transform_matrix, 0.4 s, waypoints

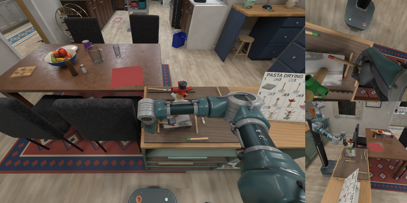R 457 -24 101, 70 -29 -65, -60 25 -76, 1, tips 18 35 106, 19 57 108, 6 44 66, -10 41 58, -22 41 53. Base. Head 0 50. Camera 131 -2 668, 64 0 -77, 0 -100 0
matrix: -0.379 -0.605 0.700 0.457 -0.925 0.246 -0.289 -0.024 0.003 -0.758 -0.653 0.101; gripper: 0.001; thumb: 0.018 0.035 0.106; index: 0.019 0.057 0.108; middle: 0.006 0.044 0.066; ring: -0.010 0.041 0.058; little: -0.022 0.041 0.053
base: 0.000 0.000 0.000
head: -0.001 0.873

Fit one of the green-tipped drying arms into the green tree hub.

matrix: -0.778 -0.324 0.538 0.446 -0.589 0.673 -0.448 -0.036 -0.217 -0.666 -0.714 0.109; gripper: 0.000; thumb: 0.018 0.037 0.105; index: 0.019 0.053 0.106; ring: -0.011 0.041 0.058; little: -0.021 0.041 0.053
head: -0.003 0.872
